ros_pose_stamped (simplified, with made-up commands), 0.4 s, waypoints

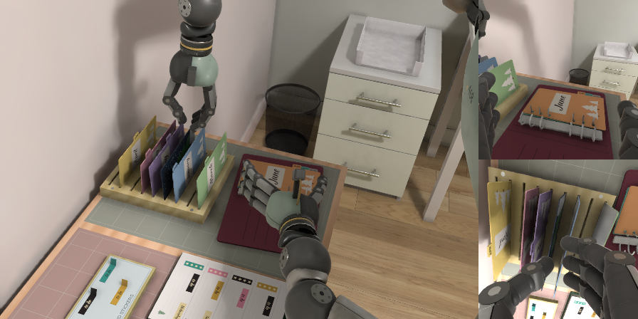R 599 -178 158, 7 9 -99, -98 -18 -8, 9, tips 0 -14 144, 23 12 147, 0 12 146, -23 12 147. L 387 -98 111, 26 -95 -16, -96 -25 -8, 126, tips 0 76 145, 23 -74 147, 0 -74 147, -23 -74 147. Base. Camera 352 633 747, 13 -76 -63, -98 -21 6
right_pose: {position: {x: 0.5993, y: -0.1778, z: 0.1576}, orientation: {x: -0.768, y: 0.638, z: 0.004, w: 0.056}}
right_gripper: {position: 0.0086}
right_thumb: {thumb_x: 0.0000, thumb_y: -0.0138, thumb_z: 0.1445}
right_index: {index_x: 0.0230, index_y: 0.0118, index_z: 0.1467}
right_middle: {middle_x: 0.0000, middle_y: 0.0124, middle_z: 0.1464}
right_ring: {ring_x: -0.0230, ring_y: 0.0118, ring_z: 0.1466}
left_pose: {position: {x: 0.3872, y: -0.0980, z: 0.1105}, orientation: {x: 0.585, y: -0.485, z: 0.532, w: 0.373}}
left_gripper: {position: 0.1261}
left_thumb: {thumb_x: 0.0000, thumb_y: 0.0757, thumb_z: 0.1449}
left_index: {index_x: 0.0230, index_y: -0.0741, index_z: 0.1465}
left_middle: {middle_x: 0.0000, middle_y: -0.0741, middle_z: 0.1465}
left_ring: {ring_x: -0.0230, ring_y: -0.0741, ring_z: 0.1465}
base: {forward: 0.0000, left: 0.0000, turn_left: 0.000}

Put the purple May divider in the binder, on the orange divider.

right_pose: {position: {x: 0.6336, y: -0.1569, z: 0.1347}, orientation: {x: -0.673, y: 0.740, z: -0.001, w: -0.002}}
right_gripper: {position: 0.0085}
right_thumb: {thumb_x: 0.0000, thumb_y: -0.0131, thumb_z: 0.1444}
right_index: {index_x: 0.0230, index_y: 0.0119, index_z: 0.1467}
right_middle: {middle_x: 0.0000, middle_y: 0.0126, middle_z: 0.1463}
right_ring: {ring_x: -0.0230, ring_y: 0.0110, ring_z: 0.1466}
left_pose: {position: {x: 0.3874, y: -0.0972, z: 0.1103}, orientation: {x: 0.585, y: -0.485, z: 0.532, w: 0.373}}
base: {forward: -0.0001, left: -0.0001, turn_left: 0.000}
